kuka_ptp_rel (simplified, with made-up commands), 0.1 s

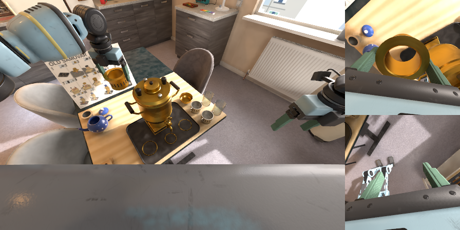R joints 127 85 -98 131 -82 97 -134, 331 -383 1053, 0 -1 -100, 0 -100 1, 88. L joints 114 34 -92 69 93 -93 26, 604 261 1045, 1 1 -100, -16 -99 -1, 101. Torso joints 468. Base. Head 0 54. Camera 146 0 1377, 58 0 -81, 0 -100 0

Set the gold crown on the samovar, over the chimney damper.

R: PTP_REL {A1 -0.05, A2 0.02, A3 -0.03, A4 -0.03, A5 -0.04, A6 -0.04, A7 -0.05}
L: PTP_REL {A1 1.44, A2 -1.13, A3 1.06, A4 0.41, A5 0.71, A6 -2.02, A7 1.72}
L: GRIP(91.5)
